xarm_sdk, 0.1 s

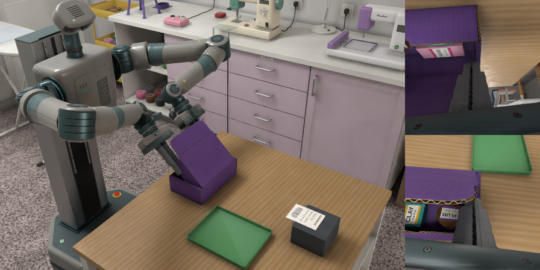R 597 -93 103, 74 -6 -67, -14 -99 -6, 2. L 614 104 103, 74 -6 -67, 3 100 -6, 2. Base. Camera 1312 -1033 993, -46 71 -53, 85 53 -3
right.set_servo_cartesian([597.3, -92.6, 102.7, -175.3, -47.4, -11.4])
right.set_gripper_position(14)
left.set_servo_cartesian([614.0, 104.4, 102.9, -175.2, 47.4, -178.1])
left.set_gripper_position(14)
base.move(0.0, 0.0, 0.0)

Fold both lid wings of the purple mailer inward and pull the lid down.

right.set_servo_cartesian([593.3, -91.1, 91.4, -173.4, -53.5, -13.4])
right.set_gripper_position(0)
left.set_servo_cartesian([610.2, 104.9, 91.4, -173.5, 53.3, -176.8])
left.set_gripper_position(2)
base.move(-0.2, -0.1, 0.0)
